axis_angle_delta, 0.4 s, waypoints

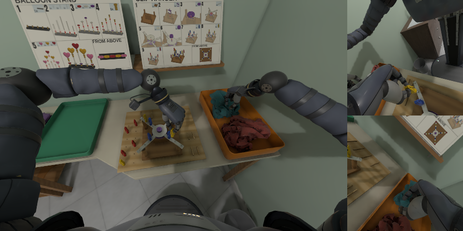R 564 -288 220, 0 0 -100, 95 32 0, 8, tips 15 31 125, 16 63 126, 6 44 74, -10 40 66, -21 39 60. L 411 2 222, 0 1 -100, 54 84 0, 0, tips 15 -35 124, 16 -56 125, 6 -45 63, -10 -42 56, -22 -41 51. Base. Head 0 49. Camera 128 -2 636, 66 0 -75, 0 -100 0

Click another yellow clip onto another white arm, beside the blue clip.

right position: 0.0 0.1 0.1; rotation: 0.18 -0.25 0.95 0.6; gripper: 0.7; thumb: -0.1 0.1 -0.1; index: 0.0 0.0 0.0; middle: 0.1 -0.1 -0.1; ring: 0.0 0.0 0.0; little: 0.0 0.0 0.0
left position: 0.1 -1.1 -3.8; rotation: -0.19 -0.04 -0.98 2.2; gripper: 0.0; thumb: 0.1 -1.3 -0.4; index: 0.2 1.3 -0.5; middle: 0.0 0.0 0.0; ring: 0.0 0.0 0.0; little: 0.1 0.1 0.1
base: 0.0 0.0 0.0
